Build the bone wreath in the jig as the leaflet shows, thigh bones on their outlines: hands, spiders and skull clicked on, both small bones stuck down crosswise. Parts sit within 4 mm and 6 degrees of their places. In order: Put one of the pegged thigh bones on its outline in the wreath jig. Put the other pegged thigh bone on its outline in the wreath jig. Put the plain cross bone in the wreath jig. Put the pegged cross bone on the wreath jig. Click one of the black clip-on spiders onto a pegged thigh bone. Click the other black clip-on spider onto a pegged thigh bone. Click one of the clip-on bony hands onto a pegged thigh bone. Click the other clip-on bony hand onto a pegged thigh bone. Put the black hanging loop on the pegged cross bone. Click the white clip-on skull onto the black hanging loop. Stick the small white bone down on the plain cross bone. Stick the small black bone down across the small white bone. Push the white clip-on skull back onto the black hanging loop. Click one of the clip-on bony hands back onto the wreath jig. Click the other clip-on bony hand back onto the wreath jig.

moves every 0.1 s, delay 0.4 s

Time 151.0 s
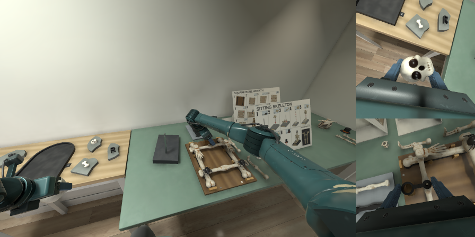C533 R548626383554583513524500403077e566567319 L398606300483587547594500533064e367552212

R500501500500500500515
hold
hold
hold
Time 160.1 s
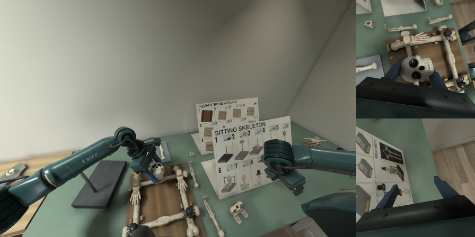C533 R599610312555583513524499403092e630543267 L481616322550586492482501402064e401576274

L501511498501500498500
L500511498
L500508499
L500507500
L500507500
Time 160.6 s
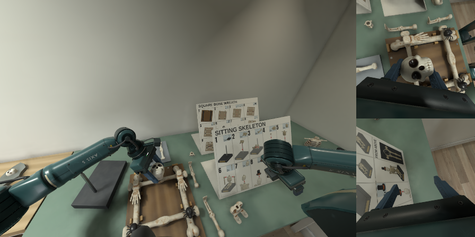C533 R599610312555583513524499403092e630543267 L481617322550586492482501402064e401576273

L500505500
hold
hold
L501507500
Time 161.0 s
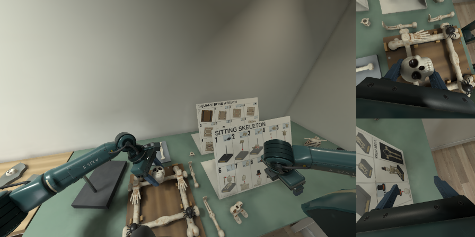C533 R599610312555583513524499403092e630543267 L481621322551586492482502402064e401578272

L503511500
L504517499
L505521499
L506521499
hold
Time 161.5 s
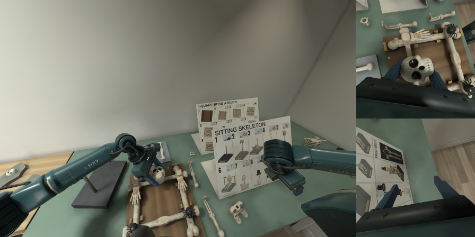C533 R599610312555583513524500403092e630543267 L482622322551585493482502402064e401579272

hold
L503514499
L502508499
L501503499
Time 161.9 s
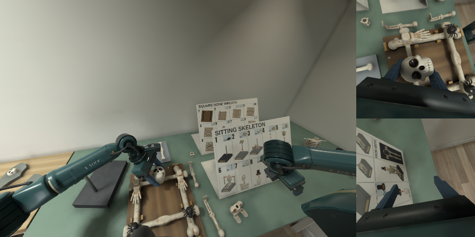C533 R599610313555583514524500403092e630543268 L482622323552585493482503402064e402579273

L500499500
L500497500
L501496500
L500496500
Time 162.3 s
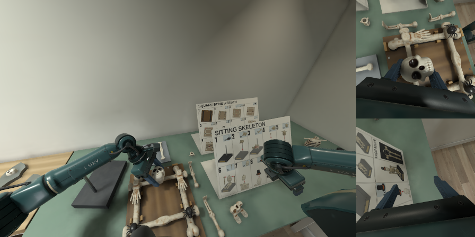C533 R599610312555583513524499403092e630543267 L481622322552585493482502402064e401579272

L500497500
hold
hold
L500499500
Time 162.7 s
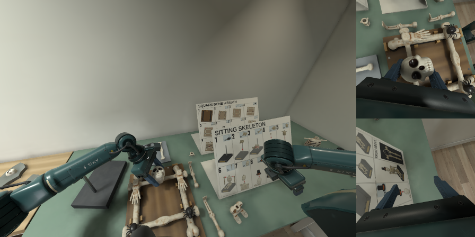C533 R599610312555583513524499403092e630542267 L482621322551586492482502402064e401578272

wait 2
L500502500
L500504500
L500504499
L500503499500500500518
hold
